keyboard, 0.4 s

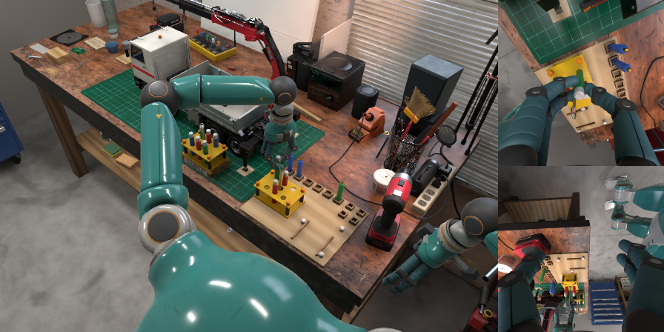R 341 746 478, -25 94 22, -67 0 -74, 110, tips 0 -64 146, 12 63 147, -12 63 147. L 87 780 847, 1 100 0, 93 -1 38, 6, tips 0 13 146, 12 -11 147, -12 -10 147. Base. Camera 1735, 0 69 73, 100 0 0

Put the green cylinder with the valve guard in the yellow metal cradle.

L> f4 l1 x6
